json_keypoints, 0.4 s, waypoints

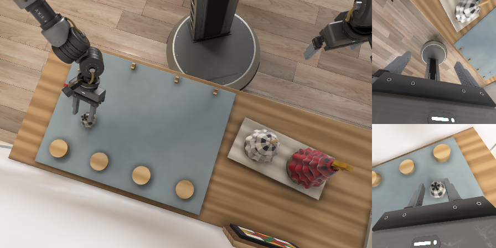R 387 -618 89, 55 -44 -71, -62 -78 0, 48. L 447 100 409, 0 0 -100, 0 -100 0, 110. Base. Camera 667 -325 1182, -15 4 -99, 23 97 0
{"right": {"points": [320.2, -564.6, 173.8, 407.8, -591.1, 89.0, 365.2, -644.6, 89.4]}, "left": {"points": [446.5, 100.2, 528.8, 446.6, 35.2, 408.8, 446.5, 165.2, 408.8]}, "base": [0.0, 0.0, 0.000]}

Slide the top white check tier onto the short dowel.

{"right": {"points": [325.1, -567.9, 150.5, 412.8, -594.4, 65.8, 370.3, -647.9, 66.1]}, "left": {"points": [446.5, 100.1, 528.9, 446.5, 35.2, 408.8, 446.4, 165.2, 408.9]}, "base": [0.1, 0.0, 0.000]}
